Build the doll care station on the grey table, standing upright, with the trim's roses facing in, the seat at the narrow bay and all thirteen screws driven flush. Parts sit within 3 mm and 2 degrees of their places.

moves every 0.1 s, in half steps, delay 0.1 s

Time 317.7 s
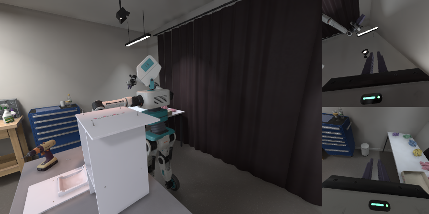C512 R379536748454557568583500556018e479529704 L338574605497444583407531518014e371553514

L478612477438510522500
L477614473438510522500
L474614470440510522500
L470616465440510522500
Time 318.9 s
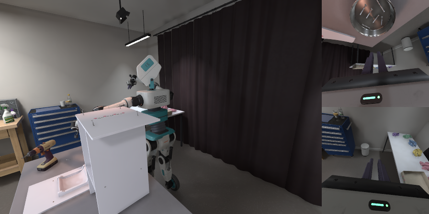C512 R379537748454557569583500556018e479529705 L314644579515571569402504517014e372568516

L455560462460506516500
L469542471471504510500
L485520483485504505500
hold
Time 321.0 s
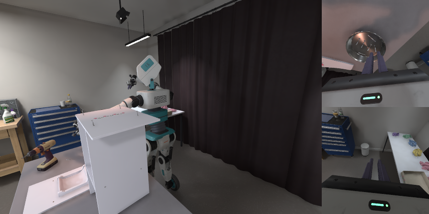C512 R379536748454557569583500556018e479529704 L307662573509593537403500523014e368575524

L500532500
L500530500
L500524500
L500516500
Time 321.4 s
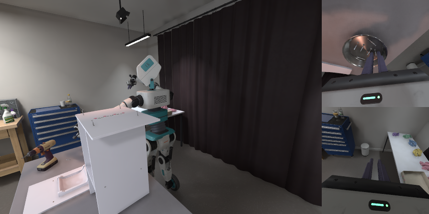C512 R379536748454557569583500556018e479529704 L307669573509593536402500522014e368579527

L500508500
hold
hold
L500506500500502500486
hold
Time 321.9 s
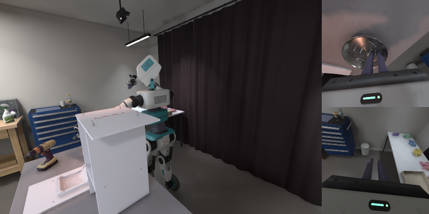C512 R379536748454557569583500556018e479529704 L307670573508593536402500522014e368580527

hold
hold
hold
hold
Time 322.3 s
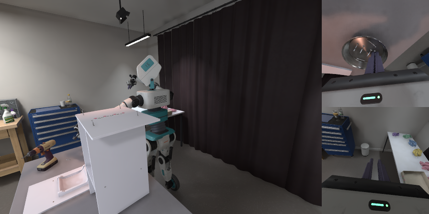C512 R379536748454557569583500556018e479529704 L307670573508593536403500523002e368581528

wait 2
R506488511510492492500 L500478500
R514478523522484484500 L504450503
R523474525531478478500 L516426511506500491500
R530480525538474473500 L537418526517500479500
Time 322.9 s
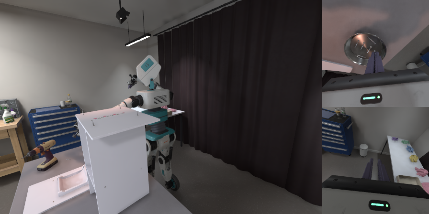C512 R381533751453553571578487561018e481528706 L307663574509593536403500523002e368577525

R530498514541470472500 L562418546528500465500
R534518503540470474500 L583418562536500452500
R537540487542470476500 L592416568540500445500
R538558473542470476500 L594414569542500443500
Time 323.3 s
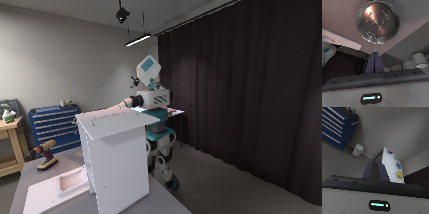C512 R390536753445538574554448566018e498532715 L324642586537573558407527525002e368574523

R537576461539470478500 L592412566542500443500
R537588450539472481500 L591410564542500445500
R534594446534474485500 L589408563542500445500
R530594445531476486500 L585408563542500445500e518534492
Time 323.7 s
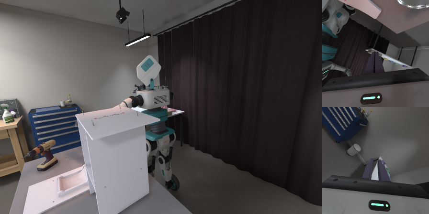C512 R398554743434525571531423556018e513541720 L344623601559531575424553538002e370578522

R528594445529478488500 L581408562542500445500
R528594445527480489500 L582408560542500445500
R526594442526480491500 L580408557542500445500
R524596442526482491500e514548501 L576408555542500445500
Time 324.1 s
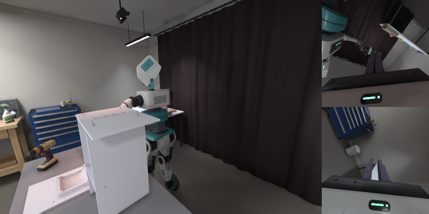C512 R403572732426517565518412544018e519549722 L360605612562488577445564554002e374583520

R524594442526482491500e512544500 L575408554540500445500
R524592442526482493500e511550498 L573410554540498447500
R524594442526482495500e505556495 L571412552540498447500
R522594441524482495500 L569414551540500447500
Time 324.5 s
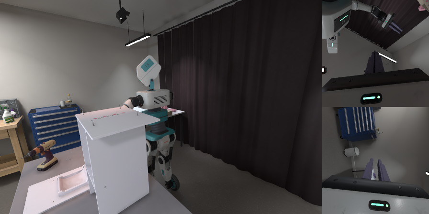C512 R409593719418509557508404527018e522560721 L377585624547442566471561574002e382596520

R520596441524482495500 L569416551540500447500
R520592441524482495500 L567418551540498447500
R520584445521484496500 L564424546537498450500
R516572452519486498500 L557434540533500458500e593576591
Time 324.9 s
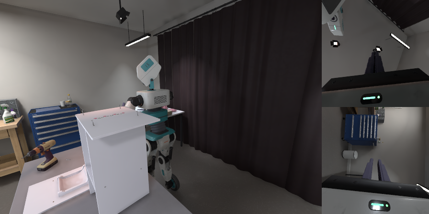C512 R414616705411502546501400508018e521576718 L393564636512409540495540592002e403620536

R512556464515488499500 L546450534525500466500e581554580
R510540473511492498500 L534464525517500475500e561532562
R505522485 L520482514509500488500
L507496506
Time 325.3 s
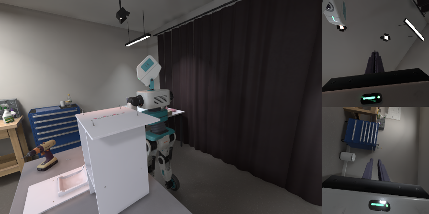C512 R416625698408499540500400500018e520581717 L400556641494404526501526596002e415628548

hold
hold
hold
hold
B499500502
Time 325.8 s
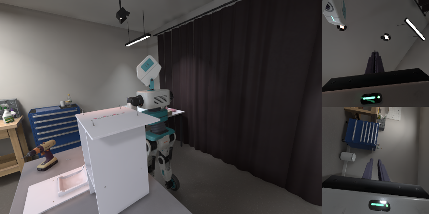C512 R416625698408500540500400500018e519581717 L400556641494404527501527596002e416629550

B497500508
B494500517
B490500526
B487500534
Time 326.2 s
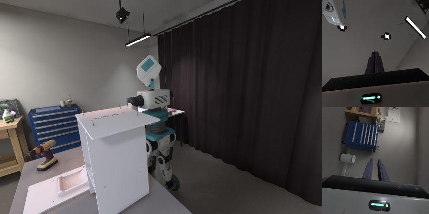C512 R414625695407500537500400500018e517581716 L400556637493404526498527596002e418629547

R499500498 B484499542
L501500498 B481499549
B479499556
R501498498500498500500 B477499562
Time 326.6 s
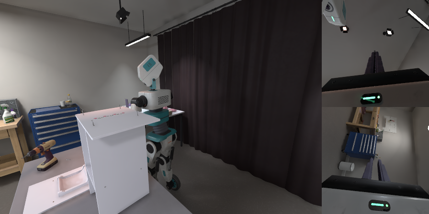C512 R406625679403500524500400500018e506582715 L400556620490404525485527595002e429629534

L498500499 B475498568
R500500500 B473498572
B471498576
L501500498 B470498579
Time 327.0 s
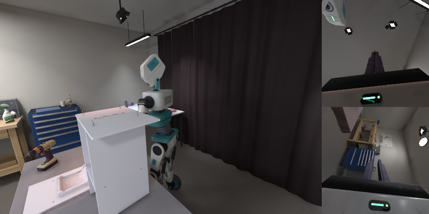C512 R398625653400500502500400500018e490581709 L405556594484404523465527590002e451628517

B470498580
B470498581
B470498581
B470497580
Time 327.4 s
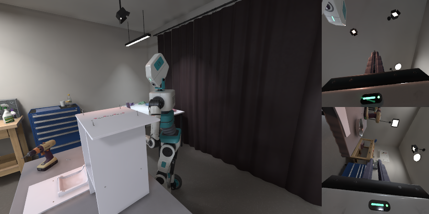C512 R397625617403500474500400500018e467581695 L420556562479404517442527577002e489628499

B471498577
B472498574
B474498570
B475498565
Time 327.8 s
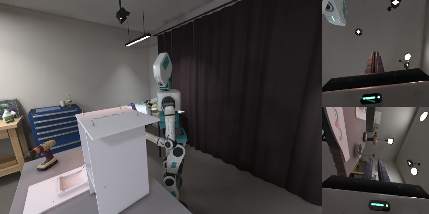C512 R403625591410500455500400500018e457581684 L436556542476404513427527563002e513628495

B478499560
B480499553
L498500501 B483499546
R499500503 B486500539
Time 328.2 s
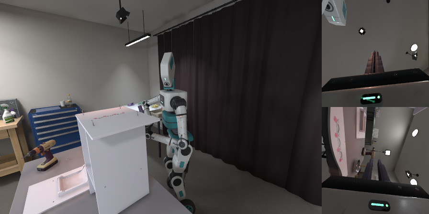C512 R413625569421500439500400500018e447581668 L455556527474404508416527548002e543628496

B489500531
B492500522
R501500502 L498500501 B495500513
R500500502500502500500 L499500502
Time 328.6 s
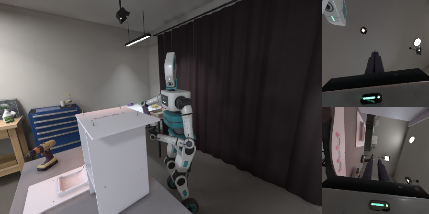C512 R417625561425500433500400500018e444581662 L462556522473404506413527542002e552628498

hold
R500500500500500500500 L498500500
hold
hold
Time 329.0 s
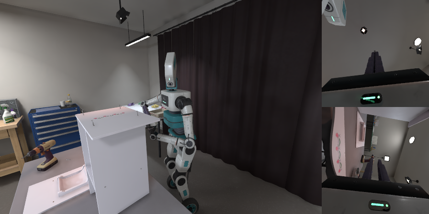C512 R417625561425500434500400500018e444581662 L462556522473404506413526542002e552629498

hold
E492502
E471507
E441515
E408524
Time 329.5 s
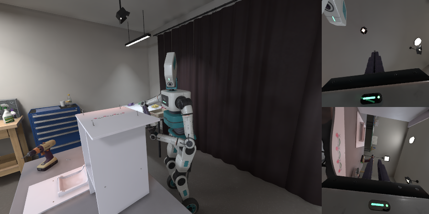C512 R417625561425500434500400500018e444581662 L462556522473404506413527542002e552629498

E380531
E360536
E350538
E351538
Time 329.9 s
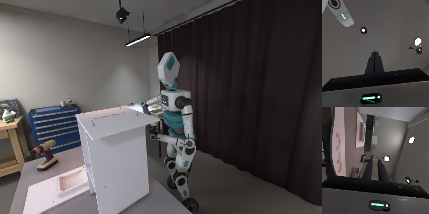C512 R417625561425500434500400500018e444581662 L462556522473404506413527542002e552629498

E362535
E384529
E415521
E450512
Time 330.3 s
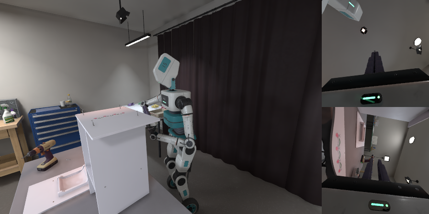C512 R417625561425500434500400500018e444581662 L462556522473404506413527542002e552629498

hold
hold
hold
hold
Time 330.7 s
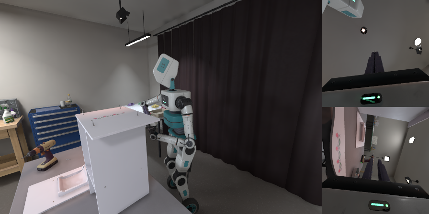C512 R417625561425500434500400500018e444581662 L462556522473404506413527542002e552629498

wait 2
R496540504500502500517
R494582510e519552487
R491608514500504500500e529568485
R491610514500504500500
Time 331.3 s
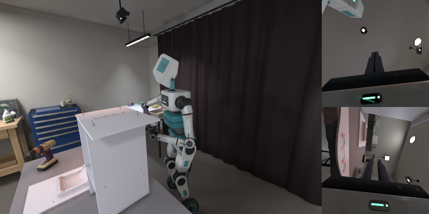C512 R416637562424500435500400500032e448591660 L462556522473404506413527542002e552629498

R493592512
R496566508502502498500
R498536506
hold
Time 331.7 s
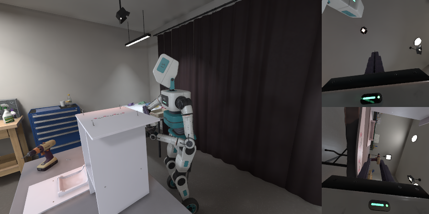C512 R415654564423499436501400500035e451598656 L462556522473404506413527542002e552629498

R500502500500502500500
hold
hold
R498498500
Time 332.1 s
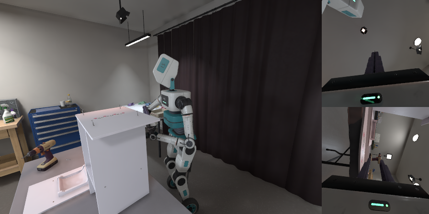C512 R415655565422500437500400500035e452600655 L462556522473404506413527542002e552629498

hold
hold
hold
R498526498
